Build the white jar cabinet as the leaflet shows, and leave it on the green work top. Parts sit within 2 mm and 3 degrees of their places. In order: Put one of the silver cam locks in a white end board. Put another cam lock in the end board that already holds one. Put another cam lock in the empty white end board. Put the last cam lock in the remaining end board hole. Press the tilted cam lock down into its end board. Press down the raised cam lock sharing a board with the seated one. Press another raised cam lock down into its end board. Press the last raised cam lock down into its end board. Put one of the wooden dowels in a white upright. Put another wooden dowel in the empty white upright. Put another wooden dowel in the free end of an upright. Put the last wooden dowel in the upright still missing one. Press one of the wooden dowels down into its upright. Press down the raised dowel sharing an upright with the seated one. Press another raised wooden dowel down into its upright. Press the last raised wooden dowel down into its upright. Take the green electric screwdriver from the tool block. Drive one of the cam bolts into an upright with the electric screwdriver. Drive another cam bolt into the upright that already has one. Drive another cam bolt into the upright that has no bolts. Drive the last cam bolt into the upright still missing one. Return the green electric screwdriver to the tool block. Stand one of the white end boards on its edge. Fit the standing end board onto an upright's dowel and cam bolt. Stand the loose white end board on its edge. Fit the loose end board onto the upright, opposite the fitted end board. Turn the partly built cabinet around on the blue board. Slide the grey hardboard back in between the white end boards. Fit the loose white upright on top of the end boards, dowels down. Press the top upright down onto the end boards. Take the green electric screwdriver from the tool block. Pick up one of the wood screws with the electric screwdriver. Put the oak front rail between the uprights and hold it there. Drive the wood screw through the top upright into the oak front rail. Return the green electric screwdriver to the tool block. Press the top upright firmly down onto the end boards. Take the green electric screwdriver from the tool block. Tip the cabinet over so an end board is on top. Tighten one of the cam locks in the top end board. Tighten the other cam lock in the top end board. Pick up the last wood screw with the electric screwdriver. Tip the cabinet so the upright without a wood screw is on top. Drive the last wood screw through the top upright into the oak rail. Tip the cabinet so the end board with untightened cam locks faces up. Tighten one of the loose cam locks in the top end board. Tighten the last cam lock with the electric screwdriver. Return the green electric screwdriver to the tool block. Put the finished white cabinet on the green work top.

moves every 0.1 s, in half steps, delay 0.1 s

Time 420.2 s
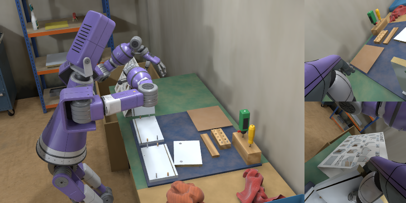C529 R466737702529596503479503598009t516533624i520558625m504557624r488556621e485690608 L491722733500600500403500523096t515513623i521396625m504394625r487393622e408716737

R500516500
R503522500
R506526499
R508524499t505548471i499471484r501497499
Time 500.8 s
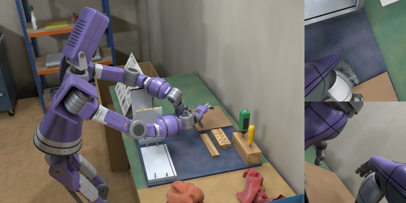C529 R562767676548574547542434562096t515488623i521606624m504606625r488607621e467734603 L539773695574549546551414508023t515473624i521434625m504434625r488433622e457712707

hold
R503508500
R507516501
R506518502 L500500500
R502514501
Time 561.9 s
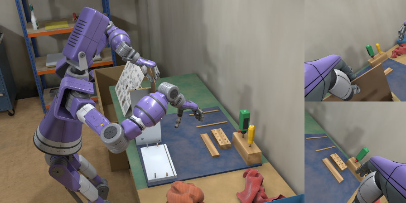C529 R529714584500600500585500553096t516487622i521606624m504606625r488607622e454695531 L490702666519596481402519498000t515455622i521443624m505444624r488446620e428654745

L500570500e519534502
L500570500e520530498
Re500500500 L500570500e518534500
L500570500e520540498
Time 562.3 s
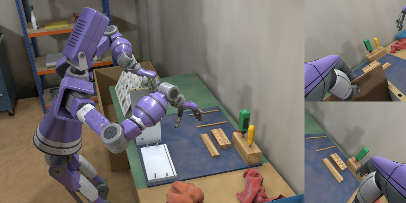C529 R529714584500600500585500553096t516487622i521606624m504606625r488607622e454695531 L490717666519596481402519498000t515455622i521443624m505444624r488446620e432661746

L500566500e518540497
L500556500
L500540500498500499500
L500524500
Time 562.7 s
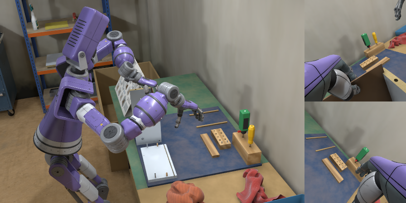C529 R529714584500600500585500553096t516487622i521606624m504606625r488607622e454695530 L490729666519596481402519498000t515455622i521443624m505444624r488446620e435669746

L500516500
L500514500
L500514500
L500512500
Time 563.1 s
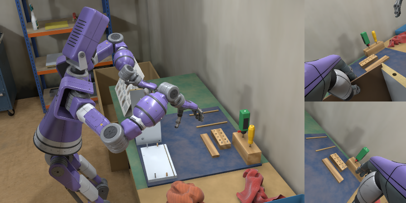C529 R529714584500600500585500553096t516487622i521606624m504606625r488607622e454695530 L490733666520596481402520498000t515455622i521443624m505444624r488446620e436673746

L500512500
L500508500
hold
hold
hold
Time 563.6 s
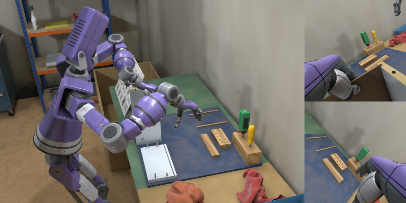C529 R529714584500600500585500553096t516487622i521606624m504606625r488607622e454695531 L490734666520596481402520498000t515455622i521443624m505444624r488446620e436674746

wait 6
Lt503463476i498528484
hold
hold
L500502500
L501500498t501471483i498521489m500508495r500503499
Lt500489496i499508497m500503499r500501500
Lt500501500i500499500m500499500r500499500
Lt500501500i501499500m500499500r500499500
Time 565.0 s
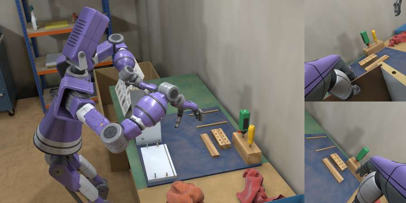C529 R529714584500600500585500553096t516487622i521606624m504606625r488607622e454695530 L490734666520596481402520498000t516455623i521443624m505444624r488446620e436674746

Lt500501500i501498500m500498500r500498500
Lt500501500i501498500m500498500r500497500
Lt500507500i500494500m500494500r500494500
Lt500514501i500492501m499493501r500492501
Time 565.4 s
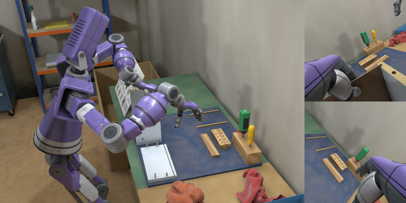C529 R529714584500600500585500553096t516487622i521606624m504606625r488607622e454695530 L490734666520596481402520498001t516458623i522440625m505442624r488444620e436674746

Lt499514501i499494501m499495501r500493501
Lt499508501i499498501
L499496502i499502500m500499500
L495476506m500499500e489478504
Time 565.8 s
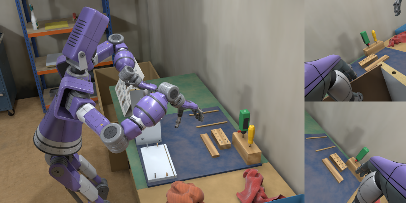C529 R529714584500600500585500553096t516487622i521606624m504606625r488607622e454695530 L490734666520596481402520498022t515471624i521433626m504436625r488435621e436674746

L491456511
L488446511r500499500
L490450510
L493468505
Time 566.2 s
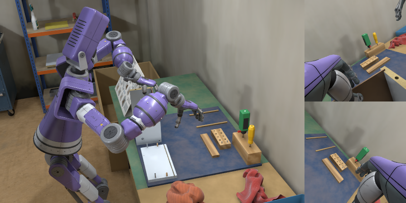C529 R529714584500600500585500553096t516487622i521606624m504606625r488607622e454695530 L488727668520596481402520498021t515471624i521435625m504435625r488435621e433669748

L496488502
hold
hold
hold
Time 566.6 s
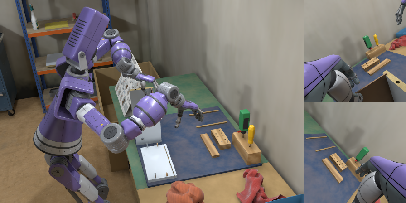C529 R529714584500600500585500553096t516487622i521606624m504606625r488607622e454695530 L487723669520596481402520498021t515471624i521435625m504435625r488434621e431667748

R500490500e503504505 L501492498e503534505
R498470499e506504515 L500474497501500498500e501584511
R499458502500500497500e505500522 L500462500e493606505
R500464500e502496525 L500464503e488608490
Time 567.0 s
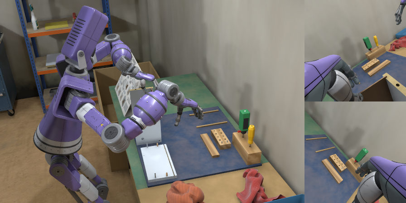C529 R529711584500600500585500553096t516487622i521606624m504606625r488607622e455695532 L487720668520596481402520498021t515471624i521435625m504435625r488434621e431674750

R502494501499500502500e504508524 L503490503e489612478
R503510500499500504500e506516518 L502510501499500502500e495594478
Re505512509 L502512501e499554489
L500502500500500500500
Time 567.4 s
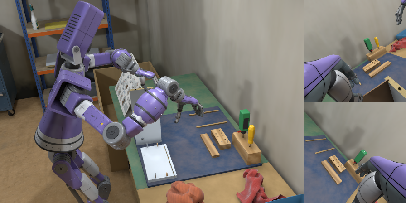C529 R529708584500600500585500553096t516487622i521606624m504606625r488607622e455696536 L487717669519596481402519498021t515471624i521435625m504435625r488434621e429695746

hold
hold
B500499500
R500500500 B497496500
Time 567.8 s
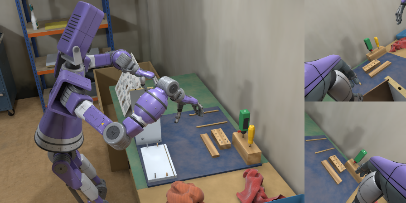C529 R529707584500600500585500553096t516487622i521606624m504606625r488607622e456697537 L487716669520596481402520498021t515471624i521435625m504435625r488434621e429697746

B491490500
B485483500
B480477500
B476471500
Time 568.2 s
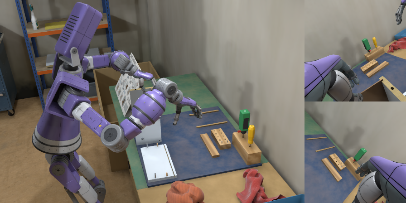C529 R526707579500600500585500553096t516487622i521606624m504606625r488607622e453697532 L484717663520596481402519498021t515471624i521435625m504435625r488434621e427697742

B473467500
B472466500
B471465500
B471465501
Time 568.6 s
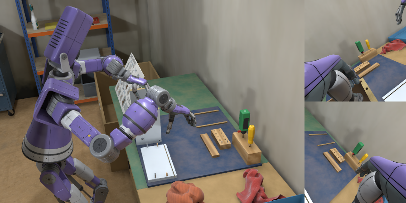C529 R518707562500600500585500553096t516487622i521606624m504606625r488607622e445697517 L476716647520596481402520498021t515471624i521435625m504435625r488434621e419697727

B472467501
B474470500
L502500501 B478475500
B483480500
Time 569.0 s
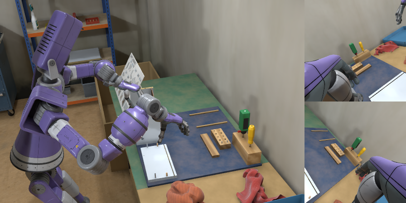C529 R510707548500600500585500553096t516487622i521606624m504606625r488607622e437697501 L468716633520596481402520498021t515471624i521435625m504435625r488434621e410697711

B489487500
B495493500
hold
hold
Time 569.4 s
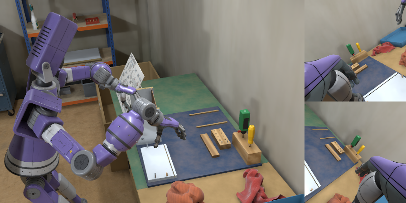C529 R506707541500600500585500553096t516487622i521606624m504606625r488607622e433697494 L464716625520596481402520498021t515471624i521435625m504435625r488434621e406697703

hold
hold
hold
hold
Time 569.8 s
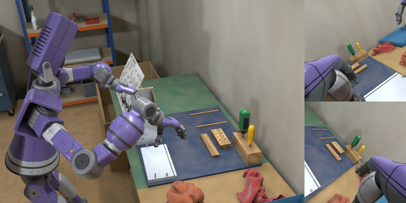C529 R507707541500600500585500553096t516487622i521606624m504606625r488607622e433697494 L465716626520596481402520498021t515471624i521435625m504435625r488434621e406697703

hold
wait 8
Ri499500500m500495500r500499500
Ri497500500m500471496r500482501
Ri495500500m501446477r500453490
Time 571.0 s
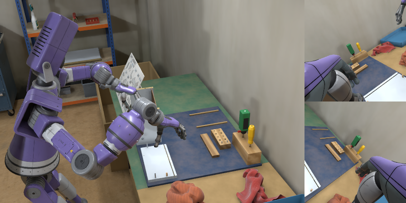C529 R507707541500600500585500553096t516487622i521606624m504603625r488606622e433697494 L465716626520596481402520498021t515471624i521435625m504435625r488434621e406697703

Ri495500500m502446460r502437461
Rm501467455r503453449
Rr502480459
hold
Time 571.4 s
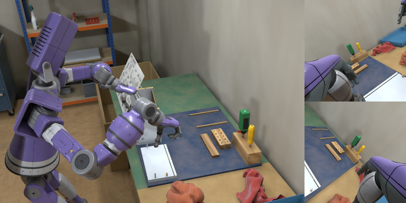C529 R507707541500600500585500553072t516488623i516606624m506544582r490540580e433697494 L465716626520596481402520498021t515471624i521435625m504435625r488434621e406697703

Rm500500496r500499493
Rr500501495
R497506513t500512502i500489502 L500500513
R494518539t500517502i500483502 L498502534503502503500
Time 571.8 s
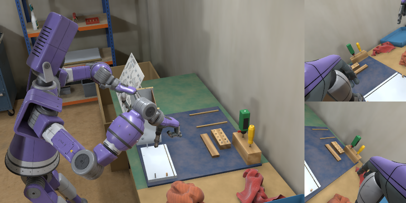C529 R507707542500600500585500553072t515488623i516606624m506544575r490540567e433697494 L465716626520596481402520498021t515471624i521435625m504435625r488434621e406697703

R488532568500498500500t500517501i500484501 L496504561505506504500
R486542589498496499500t500513500i500488500 L495504581506508505500
R484550601497496500500t499512500i499489500 L494504583506506505500
R482552607t499514500i499488500 L495502569505504504500
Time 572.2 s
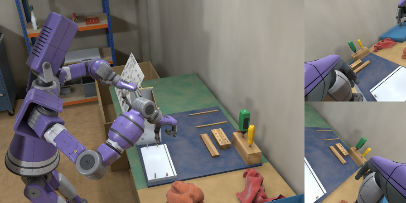C529 R504715556501600499584500554042t515507624i516586625m506544574r490540566e435701498 L464717640516597484401517502021t515471624i521435625m504435625r488434621e396695710

R482550604500498500500t500514500i500488500 L497504544503504503500
R483548603500496500500t500510500i500488500
R484550601t500508500i500488500 L500500503
R483550603498498499500t500507500i500494500
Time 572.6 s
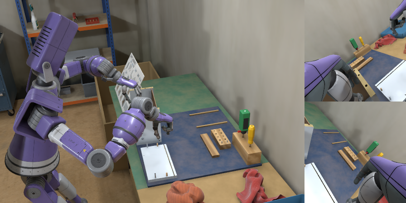C529 R500725578500600498583501556020t515522624i515572626m506544574r490540566e440708509 L463718647515598485401515505021t515471624i521435625m504435625r488434621e388692715

R483550603498496499500t500503500i500495500
R482548604i500498500
R482550604500498500500t500503499i500493499m500500499
R483550603500498500500t500502500i500499500m501500500
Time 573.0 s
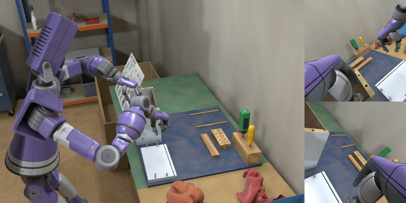C529 R497736600500600497582501557013t515526624i515566626m506544574r490540566e445715523 L463718647515598485401515504021t515471624i521435625m504435625r488434621e388692715

R483556600498496499500
R485560591m500500501
R486568577e495522556
R490572559500498500500
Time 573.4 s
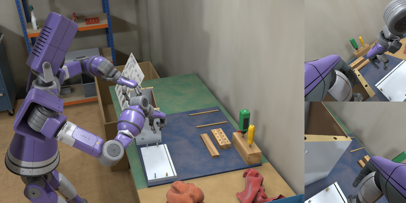C529 R494746618500600496581502559011t515528624i515565626m507544574r490540566e445720539 L463718647515598485401515504021t515471624i521435625m504435625r488434621e388692715

R494576539
R496578527
R498578519
R497568513
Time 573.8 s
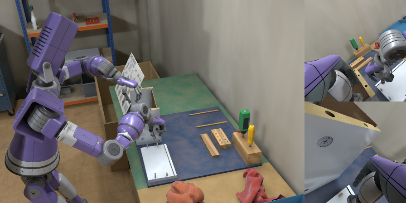C529 R492764628500600496580502560011t515528625i515565626m506544575r490540566e443725547 L463718647515598485401515504021t515471624i521435625m504435625r488434621e388692715

R498546509
R499522504
hold
hold
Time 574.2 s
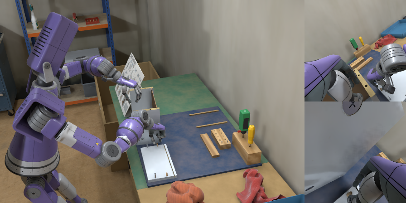C529 R492772630500600496580502560011t515528625i515565626m506544575r490540566e440729549 L463718647515598485401515504021t515471624i521435625m504435625r488434621e388692715

R500512497
R501524496
R501526496
R501518498
R500510500
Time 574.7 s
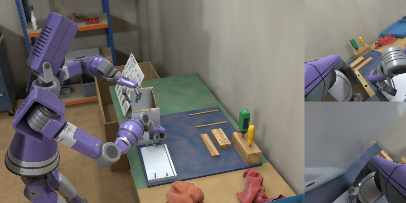C529 R492776629500600496580502560011t515528625i515565626m506544575r490540566e439730549 L463718647515598485401515504021t515471624i521435625m504435625r488434621e388692715

hold
hold
Rt500506500i500494500
hold
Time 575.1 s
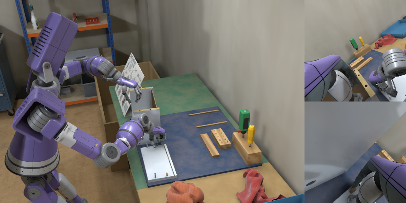C529 R492777629501600496580502560011t515528625i515565626m506544575r490540566e439730549 L463718647515598485401515504021t515471624i521435625m504435625r488434621e388692715

Ri500493500
Rt500505500i501493500
Rt500505500i501493500
Rt500501500i501492499
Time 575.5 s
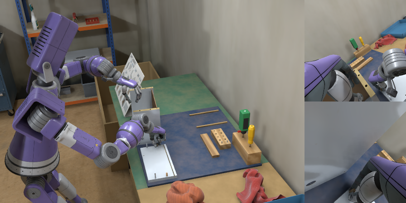C529 R492777630501600496580502560001t515534625i516557626m506544575r490540566e439730549 L463718647515598485401515504021t515471624i521435625m504435625r488434621e388692715

Rt501504499i501495498m500500499
Rt501508497i502491496m500500497r500500498
Rt501512495i502490495r500500497
Rt501508497i501495498m500500497
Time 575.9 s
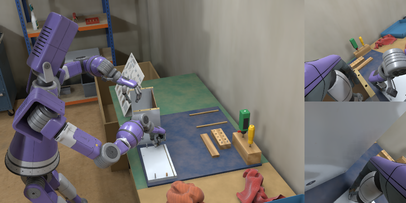C529 R492777629500600496580502560000t515536625i517554625m506544573r490540565e439730549 L463718647515598485401515504021t515471624i521435625m504435625r488434621e388692715

Rt500506498i500496498m500500497r500500497
Rt500505499i500496499m500500497r500500497
Rm500500497
Rm500500497r500501498
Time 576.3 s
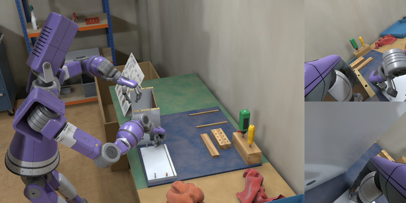C529 R492777629501600496580502560000t515536624i516554625m506544570r490541562e439730549 L463718647515598485401515504021t515471624i521435625m504435625r488434621e388692715

hold
hold
R500484497507500501500
R502468494514500501500
R503456490519500502500t501506498i501495498m500500499r500500499
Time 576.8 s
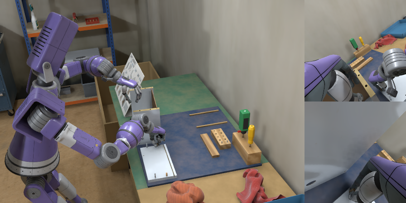C529 R492776629500600498580501560000t515536624i516554626m506544567r490541560e439730548 L463718647515598485401515504021t515471624i521435625m504435625r488434621e388692715

R503454487522500505500i501496499
R506446484527502504500t501504499i501495499e500492453
R509432476533502507500t500501501i500499501m500500508r500499507
R511426470536502506500
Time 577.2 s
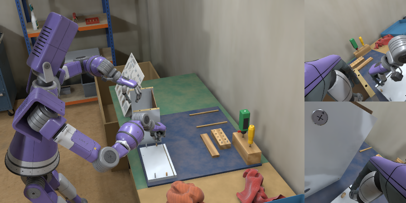C529 R493766627498599514581493559000t515539623i517551625m506544566r490541559e439730540 L463718647515598485401515504021t515471624i521435625m504435625r488434621e388692715

R511428468538502508500t500503501m500500507r500499506
R511430465539504506500t500502500
R512438463535504505500t501506498i501493498m500500499r500500499
R509462476522502502500t501509497i501491497m500500497r500500497
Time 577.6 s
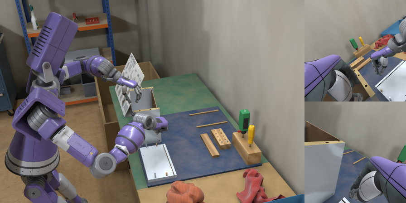C529 R495750622494591540582482554000t515539625i517552626m506544574r490540566e437728529 L463718647515598485401515504021t515471624i521435625m504435625r488434621e388692715

Rt501505498i501495498
R500500503502500501500m500500497r500500497
Rt500504499i500497499m500500497r500501498
R500500500t500504499i500501500m500500499r500501500
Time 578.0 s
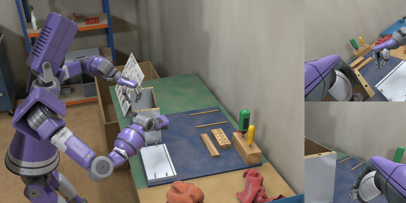C529 R496745619493587549583478551000t515539625i517549625m506544571r490540563e435728525 L463718647515598485401515504021t515471624i521435625m504435625r488434621e388692715

Ri500501500m500500501r500500501
R500500500i500501500m500500503r500500502
Rt500504499r500499502
Rm500500502
Rr500500501
Ri500501500r500500501
Rt500503499
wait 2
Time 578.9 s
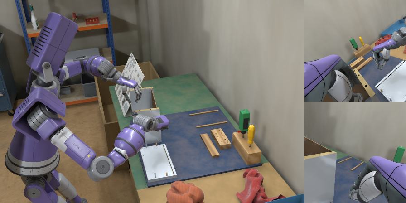C529 R496745619493587549583478551000t514538625i517549625m506544573r490540565e435728525 L463718647515598485401515504021t515471624i521435625m504435625r488434621e388692715

hold
Rt500504499
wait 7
Ri500502500
hold
hold
Rt500503499
hold
hold
hold
Ri500501500
hold
hold
Rt500504499r500500499
hold
R498500506493498499500t500501499i499505501
R494500513484496497500t500494499i498512501m500500501r500500501
R492500522475496495500t500489499i498518501r500500502
R488504527468496495500m500500501
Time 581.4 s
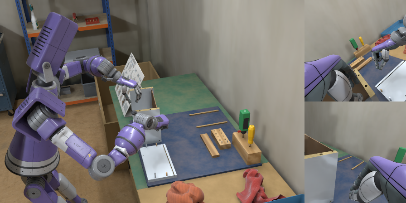C529 R495745620493589544582480553000t514537624i517552626m506544573r490540564e437727527 L463718647515598485401515504021t515471624i521435625m504435625r488434621e388692715

R487504528465494495500
R488504527465494495500
R488516527467494493500
R490532528467494493500t500500501i499500500
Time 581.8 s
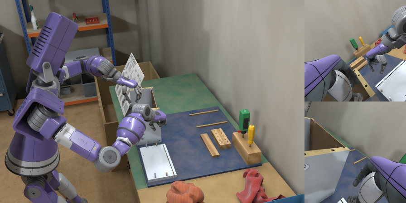C529 R493746624495597525580489559013t514527624i516567626m506544574r490540566e443723535 L463718647515598485401515504021t515471624i521435625m504435625r488434621e388692715

R491552524473494496500
R493566518481496495500
R494578511488498495500t501501500
R496576507494498498500
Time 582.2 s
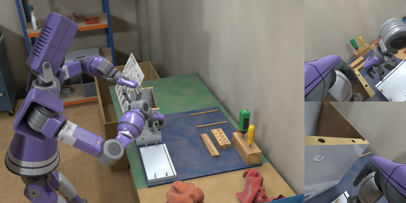C529 R491756629499600502577499564013t514527625i515567626m506544574r490540566e444723544 L463718647515598485401515504021t515471624i521435625m504435625r488434621e388692715

R496566505496500499500
R497556503
R497532503
R500514500500500500500
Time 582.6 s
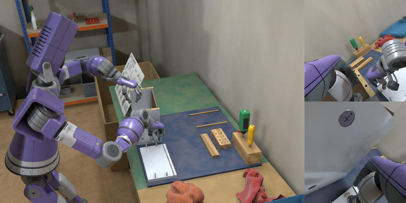C529 R491770630500600498577501564013t515528624i515567626m506544574r490540566e441727547 L463718647515598485401515504021t515471624i521435625m504435625r488434621e388692715

hold
hold
R500510500
R500522497
